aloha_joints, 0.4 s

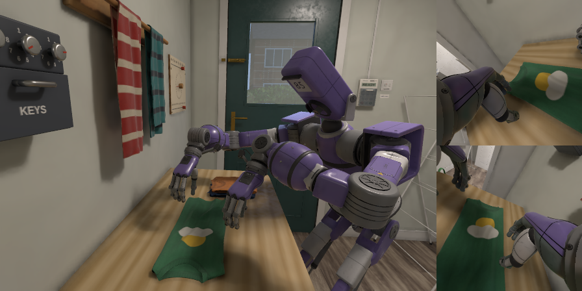R joints 108 44 -65 89 78 -64 5, 627 -138 105, 1 7 -100, 80 60 5, 52, tips 15 13 124, 21 80 125, 4 80 126, -12 80 122. L joints 112 27 -76 111 43 -109 99, 548 61 105, 7 -3 -100, -89 -45 -5, 51, tips 15 -14 124, 21 -80 126, 4 -80 126, -13 -80 122. Torso joints 337. Base. Camera 863 583 449, -43 -88 -21, -90 43 2
[1.958, 0.473, -1.323, 1.946, 0.758, -1.901, 1.724, 0.53, 0.015, -0.014, 0.124, 0.021, -0.080, 0.126, 0.004, -0.080, 0.126, -0.013, -0.080, 0.122, 1.879, 0.765, -1.133, 1.550, 1.362, -1.120, 0.084, 0.54, 0.015, 0.013, 0.124, 0.021, 0.080, 0.125, 0.004, 0.080, 0.126, -0.012, 0.080, 0.122, 0.337, 0.000, 0.000, 0.000]

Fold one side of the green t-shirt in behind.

[2.049, 0.293, -1.477, 1.803, 0.856, -1.935, 2.032, 0.48, 0.015, -0.016, 0.124, 0.021, -0.077, 0.126, 0.004, -0.078, 0.126, -0.013, -0.078, 0.122, 1.874, 0.644, -1.115, 1.307, 1.540, -1.147, -0.319, 0.48, 0.015, 0.016, 0.124, 0.021, 0.077, 0.125, 0.004, 0.078, 0.126, -0.012, 0.077, 0.122, 0.336, 0.000, 0.000, 0.000]
